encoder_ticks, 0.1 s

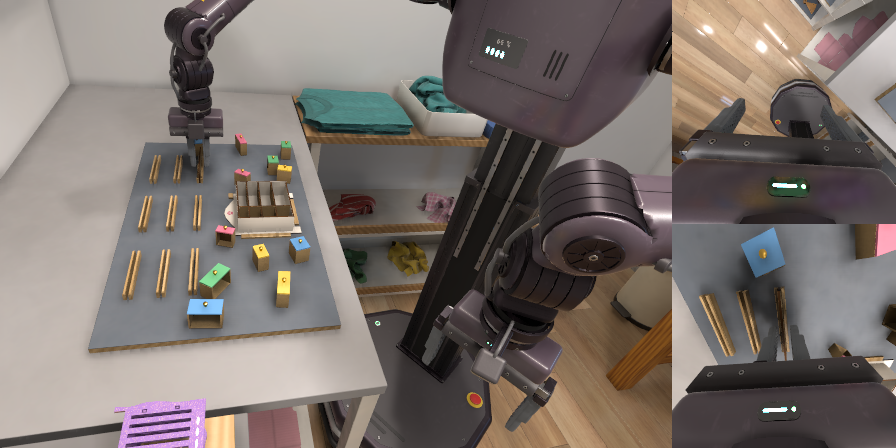R joints 86 90 -120 87 -56 2 33, 322 -562 47, -1 0 -100, -82 57 1, 18. L joints 82 46 -103 111 -75 -11 153, 407 176 111, 0 0 -100, 0 -100 0, 110. Torso joints 804. Base. Camera 771 192 564, -63 -47 -62, -67 73 14
3022,3072,680,3041,1416,2065,2418,18,2985,2574,881,3306,1198,1920,3794,110,804,0,0,2048

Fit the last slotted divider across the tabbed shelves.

3018,3071,678,3040,1425,2066,2420,0,2985,2574,881,3306,1198,1920,3794,110,804,0,0,2048
